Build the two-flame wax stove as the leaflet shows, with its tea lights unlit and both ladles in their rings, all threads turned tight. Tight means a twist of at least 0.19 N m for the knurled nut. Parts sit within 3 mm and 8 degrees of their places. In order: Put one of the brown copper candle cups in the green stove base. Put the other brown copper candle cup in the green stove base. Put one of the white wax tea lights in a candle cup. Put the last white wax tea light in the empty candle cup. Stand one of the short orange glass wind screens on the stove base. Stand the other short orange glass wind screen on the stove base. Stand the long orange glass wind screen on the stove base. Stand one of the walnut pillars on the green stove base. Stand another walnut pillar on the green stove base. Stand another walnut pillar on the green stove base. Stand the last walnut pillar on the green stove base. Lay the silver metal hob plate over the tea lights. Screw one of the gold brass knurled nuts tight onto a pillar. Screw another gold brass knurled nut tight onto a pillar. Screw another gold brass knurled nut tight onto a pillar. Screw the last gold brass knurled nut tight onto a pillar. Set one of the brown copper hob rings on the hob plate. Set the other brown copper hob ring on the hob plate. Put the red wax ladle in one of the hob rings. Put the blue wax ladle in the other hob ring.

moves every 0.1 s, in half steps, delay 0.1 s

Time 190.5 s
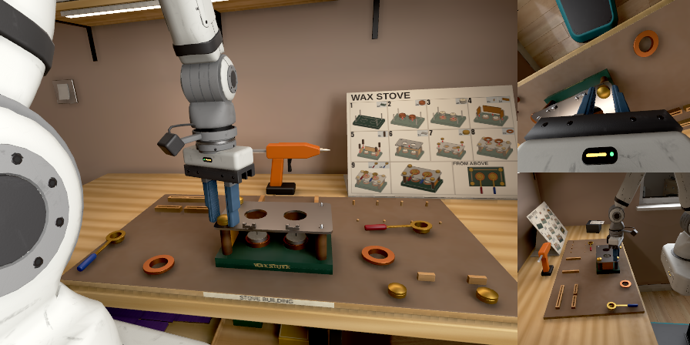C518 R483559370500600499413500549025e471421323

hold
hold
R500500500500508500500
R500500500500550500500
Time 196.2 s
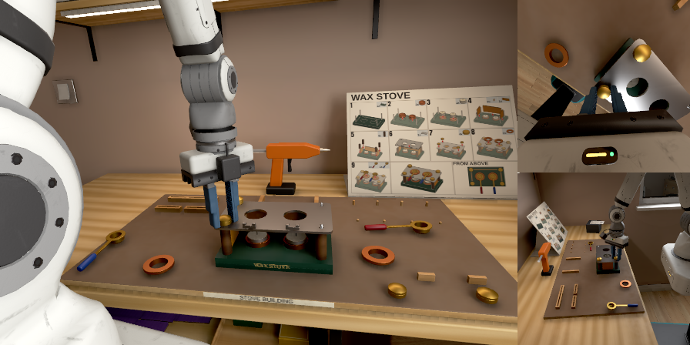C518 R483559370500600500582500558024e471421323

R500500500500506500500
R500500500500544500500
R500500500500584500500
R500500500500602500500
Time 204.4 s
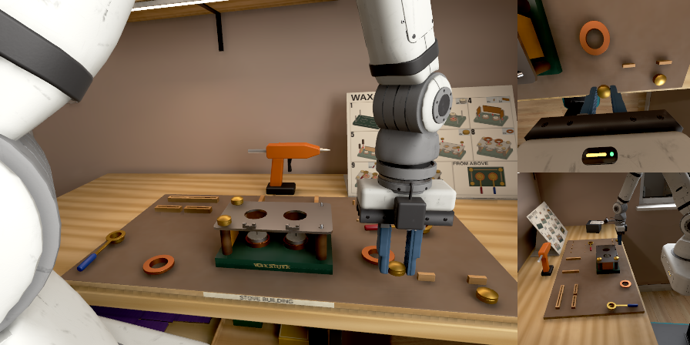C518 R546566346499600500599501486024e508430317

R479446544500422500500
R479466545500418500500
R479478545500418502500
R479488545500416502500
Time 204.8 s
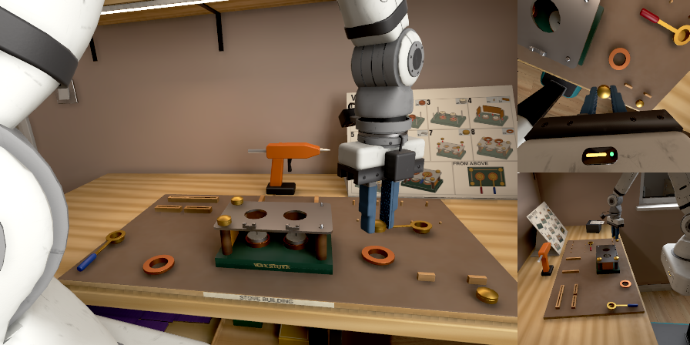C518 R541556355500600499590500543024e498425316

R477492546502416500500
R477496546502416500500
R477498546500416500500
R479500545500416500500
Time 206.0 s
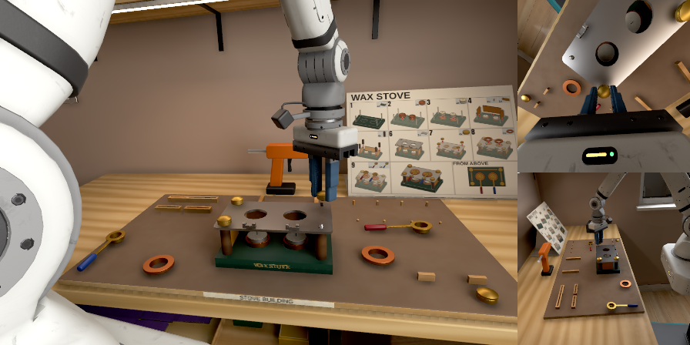C518 R527555384499600499435500576024e492429330

R498500502502492500500
hold
hold
hold
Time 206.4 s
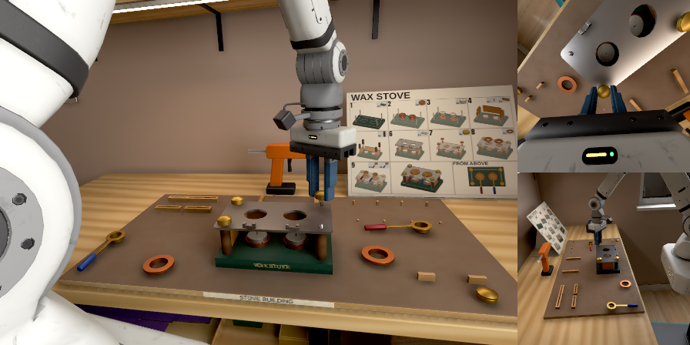C518 R527555384500600500432500574024e492429330

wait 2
R500504500500502500500
R498508500
R498510500
R500508500
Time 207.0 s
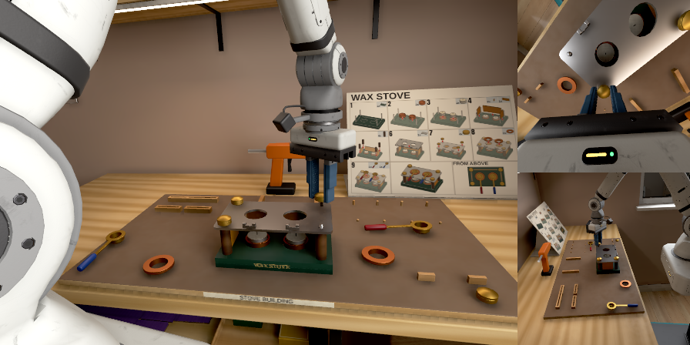C518 R527557384500600500433500574024e492430331

R500508500
R500506500500510500500
R500504500500550500500
R498502500500592500500
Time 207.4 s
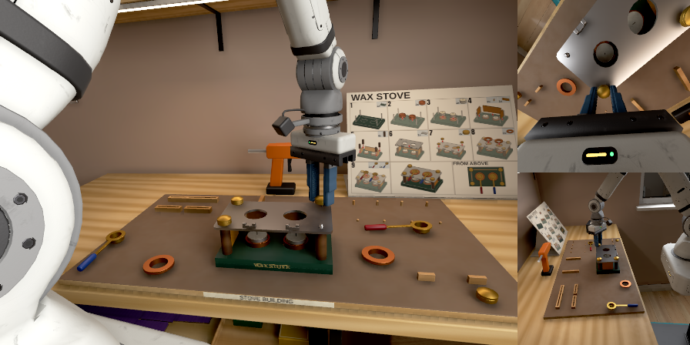C518 R527558384500600500439500579024e492430332

R498504500500614500500
R498504500500618500500
R498504500500618500500
R498504500500618500500
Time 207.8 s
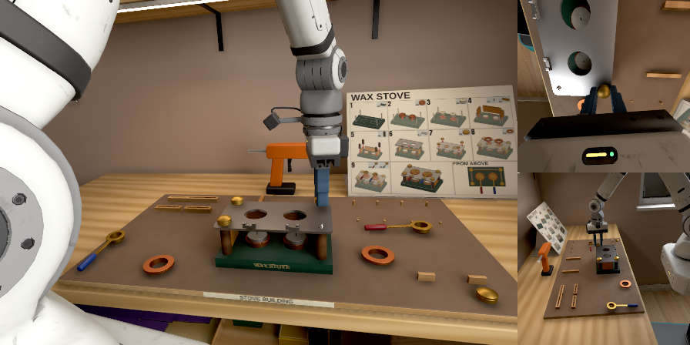C518 R527558384500600500517500598024e492430332

R498504500500620500500
R498504500500620500500
R498504500500618500500
R498504500500618500500
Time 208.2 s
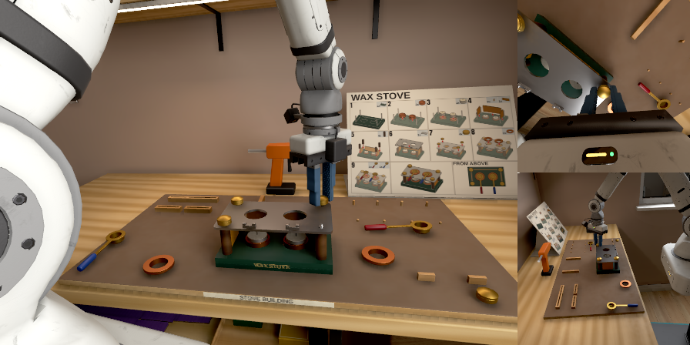C518 R527558384500600500587500549024e492430332

R500504500500618500500
R500504500500618500500
R500504500500620500500
R500504500500620500500
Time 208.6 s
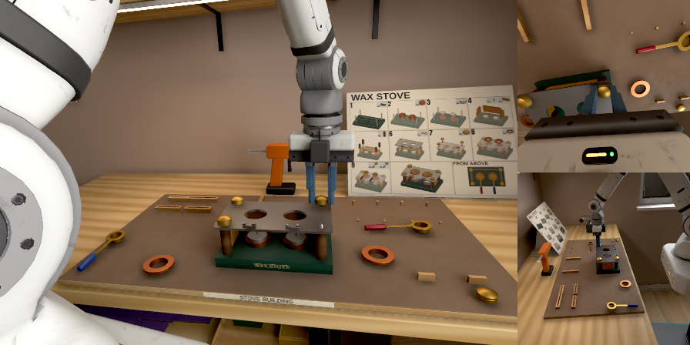C518 R527558384500600500593500463024e493431332

R500504500500618500500
R500504500500618500500
R500504500500620500500
R500504500500620498500
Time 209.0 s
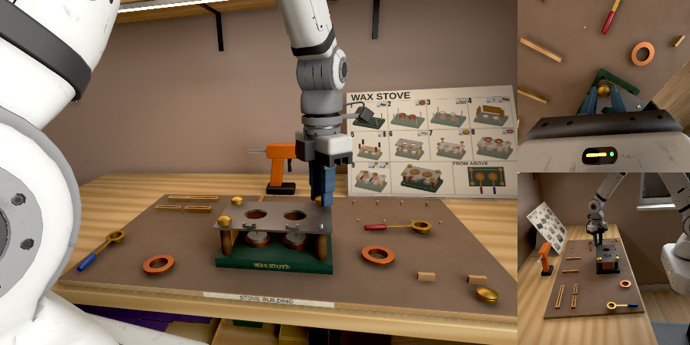C518 R527558384499600500530500405024e493431332

R500504500500618498500
R500504500500618500500
R500504500500618500500
R500504500500618500500
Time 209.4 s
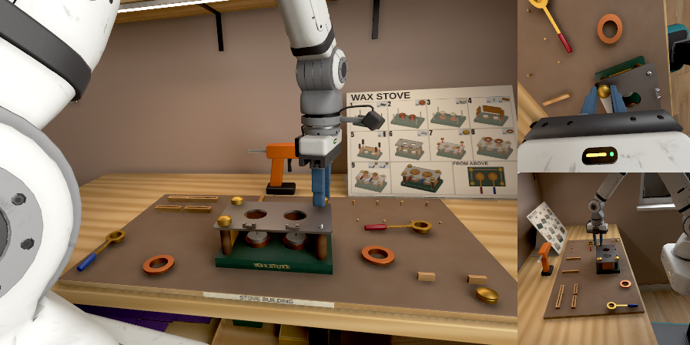C518 R527558384500600500436500423024e493431332

R500504500500620500500
R500504500500620500500
R500504500500618500500
R500504500500610498500
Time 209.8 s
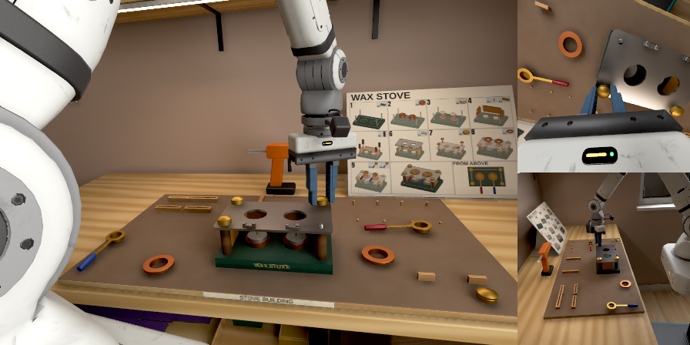C518 R527558384499600500400499500024e493431332

R500504500500570498500
R500502500500526500500
hold
hold
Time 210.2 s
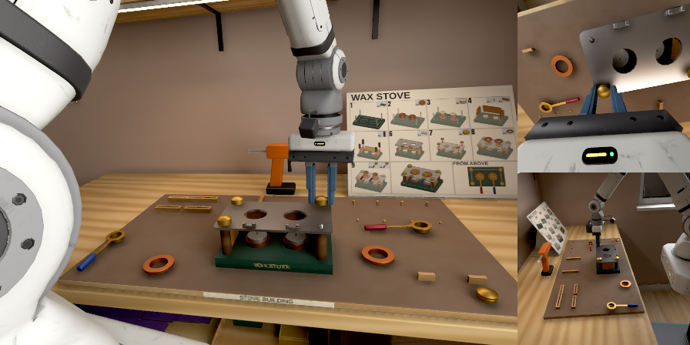C518 R527558384500600500405500531024e493431332

R500504500500500500510
R500504500500500500507
hold
hold
hold
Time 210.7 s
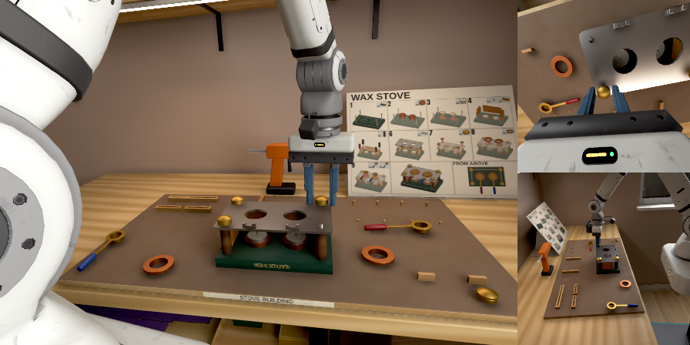C518 R527559384500600499405500531031e493431332

hold
R500498500500474500500
R500498500500426500500
R500498500500394500500
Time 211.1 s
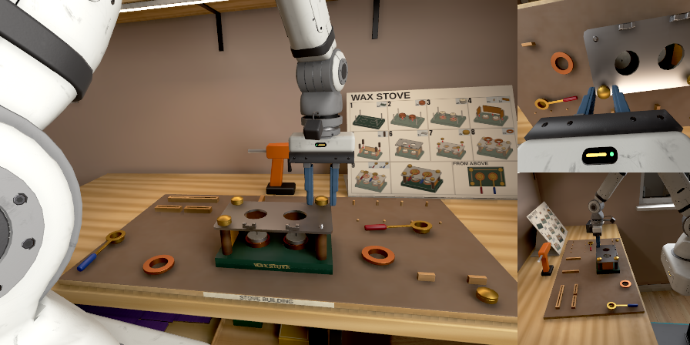C518 R527558384500600499400500506031e493431332

R500500500500384500500
R500500500500382500500
R500500500500382500500
R500500500500384500500
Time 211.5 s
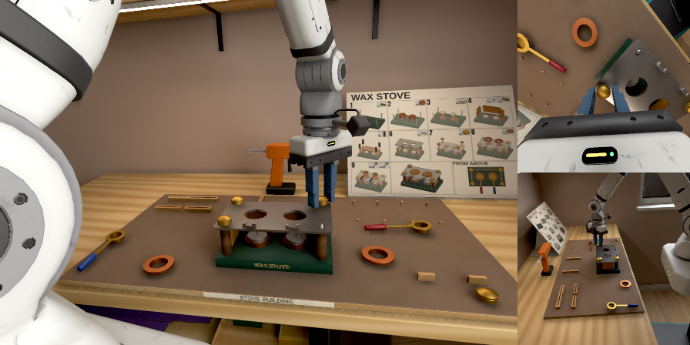C518 R527558384500600500424500435031e493431332

R500500500500384502500
R500500500500382502500
R500500500500382500500
R500500500500382500500
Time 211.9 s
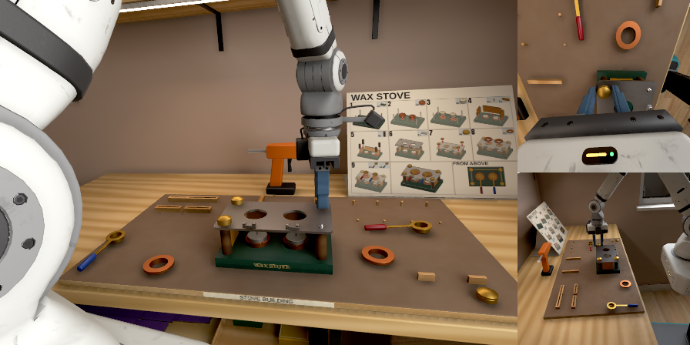C518 R527559384500600500502500400031e493431332

R500498500500382500500
R500500500500384500500
R500500500500384500500
R500500500500382500500
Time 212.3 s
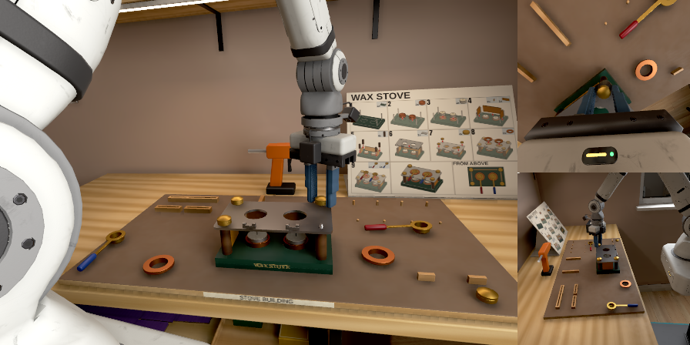C518 R527559384500600500579500438031e493431332

R500500500500382500500
R500500498500382500500
R500498500500382500500
R500498500500384500500
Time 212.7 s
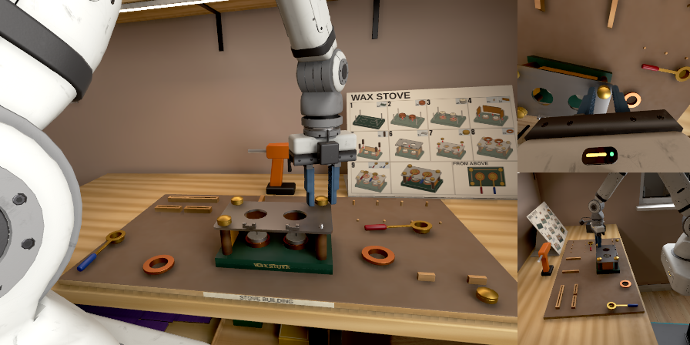C518 R527558384499600500594501533031e493431332

R500500500500384500500
R500500500500382500500
R500500500500382500500
R500500498500382500500
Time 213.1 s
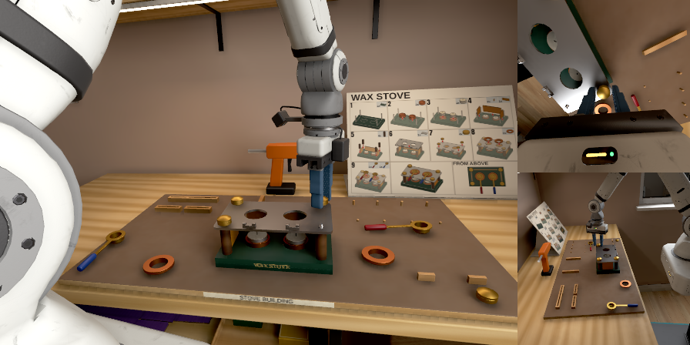C518 R527558384499600500544501590031e493431332

R500500498500382500500
R500500500500384500500
R500500500500384500500
R500500500500408500469
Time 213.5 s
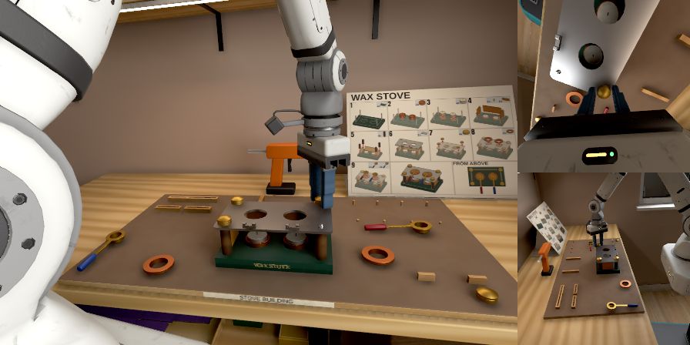C518 R527559384500600499449500586031e493431332

R500498500500456500500
hold
hold
R498500500500500500500
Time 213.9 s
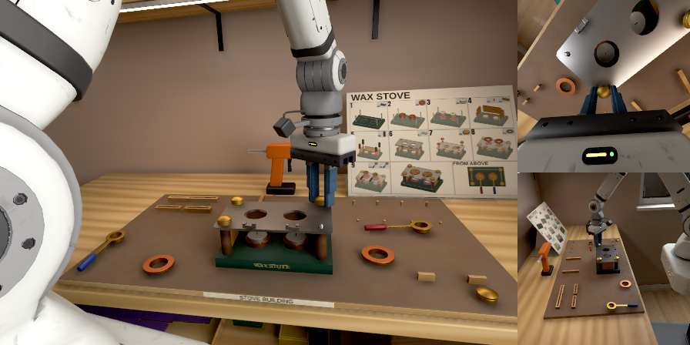C518 R527558384500600499433500575024e493431332

hold
R498500500500526500500
R498500500500574500500
R498500500500608500500
R498500500500618500500
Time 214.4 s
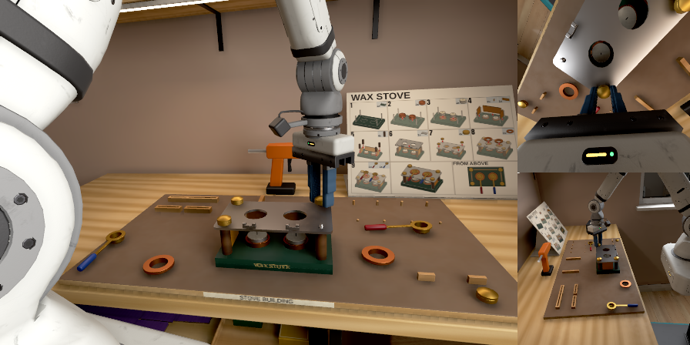C518 R527558384500600499454500589024e493431332

R498500500500620500500
R498500500500622500500
R498500500500622500500
R498500500500620498500
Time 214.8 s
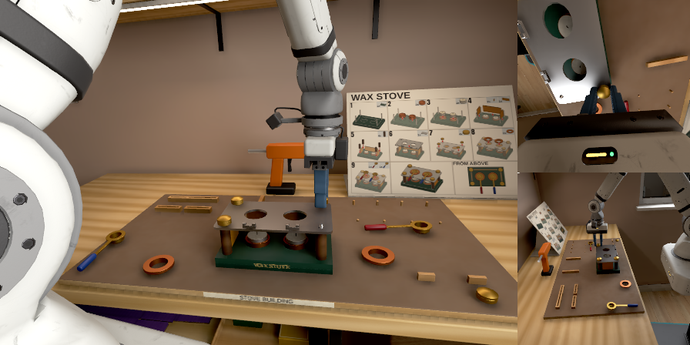C518 R527558384499600500540501592024e493431332

R498500500500620498500
R498500500500620500500
R498500500502620500500
R500500500502620500500
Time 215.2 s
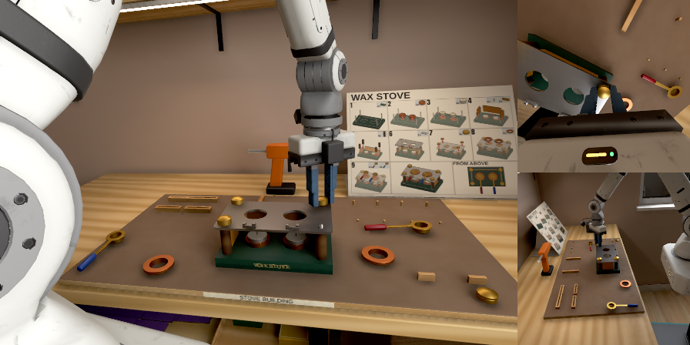C518 R527559384500600499596501526024e493431332

R500500500500618500500
R500500500500618500500
R500500500500618500500
R500500500500620500500
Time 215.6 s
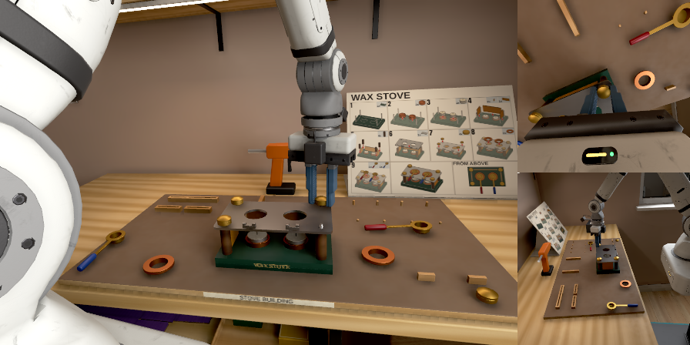C518 R527559384500600500581500441024e493431332

R500500500500620500500
R500500500500618500500
R500500500500618498500
R500500500500618498500
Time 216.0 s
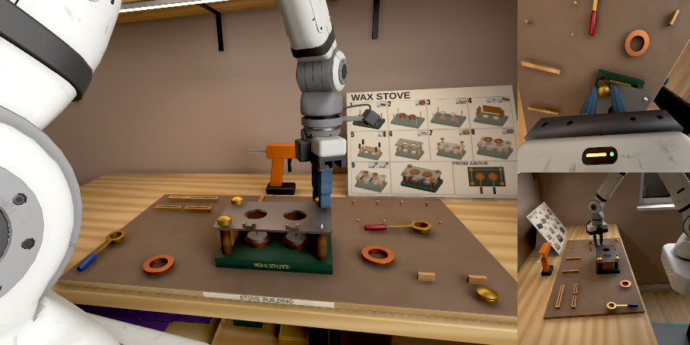C518 R527559384500600500493500400024e493431332

R500500500500618500500
R500500500500618500500
R500500500500620500500
R500500500500620500500
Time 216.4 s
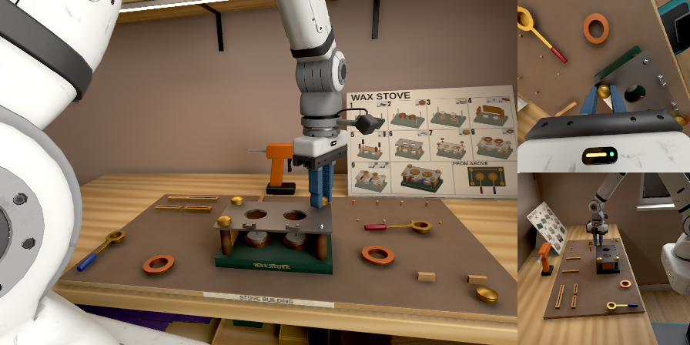C518 R527559384500600500425500434024e493431332

R500500500500618500500
R500500500500618500500
R500500500500592500510
R500500500500544500507
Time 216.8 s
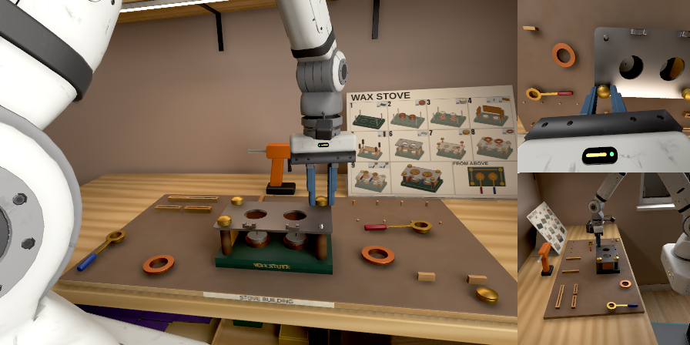C518 R527559384499600500403499526024e493431332

hold
hold
R500500500500500498500
hold
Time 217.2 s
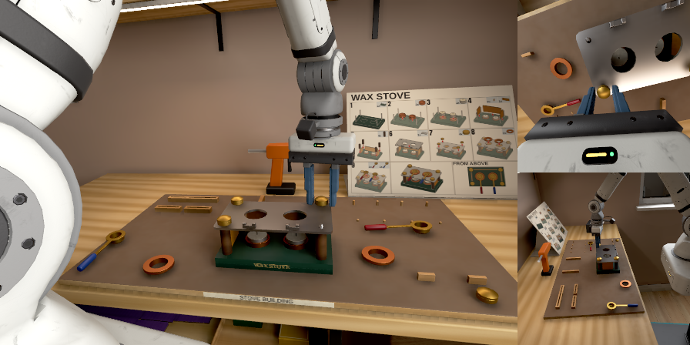C518 R527559384499600500407500536031e493431332

R498498500500500500500
hold
hold
hold
R500500500500450500500
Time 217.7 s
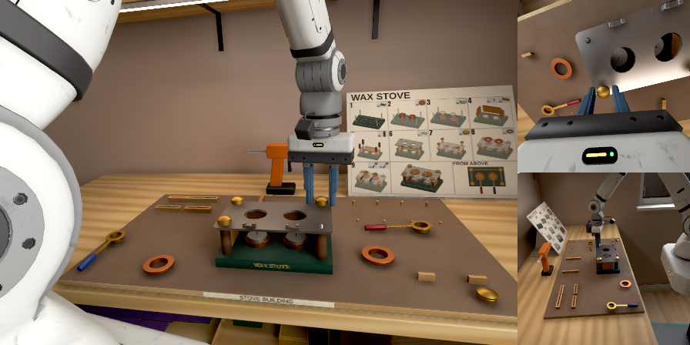C518 R527559384500600500407500536031e493431332

R500500500500402500500
R500500498500384500500
R500500498500382500500
R500500500500382500500
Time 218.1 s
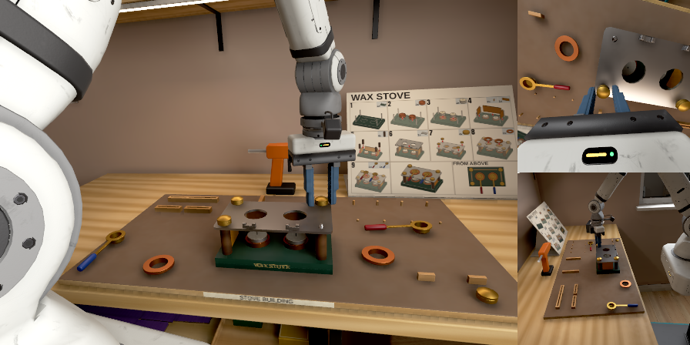C518 R527559384500600500402500479031e493431332

R500500500500382500500
R500500500500382502500
R500498500498382502500
R500500500500382500500
